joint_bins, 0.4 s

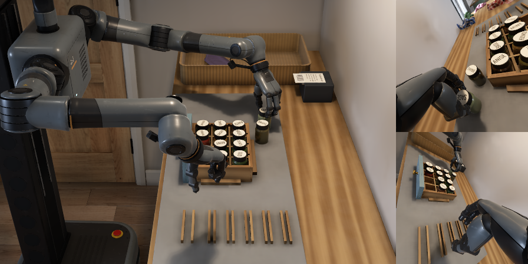R joints 67 103 -69 97 131 -57 -47, 545 -439 182, 1 -1 -100, 68 73 0, 48, tips 17 14 124, 26 79 124, 6 79 125, -13 40 67. L joints 63 32 -45 65 75 -64 -20, 727 80 84, -1 0 -100, -59 81 0, 32, tips 16 -22 123, 26 -71 125, 6 -70 124, -13 -40 64. Torso joints 588. Camera 599 -1515 1034, -5 84 -55, 100 5 -2

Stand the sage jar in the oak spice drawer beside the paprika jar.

128 128 128 128 128 128 128 129 128 128 128 128 128 128 128 128 128 128 128 128 141 140 129 149 134 112 149 44 128 128 127 128 130 127 128 129 127 128 128 125 127
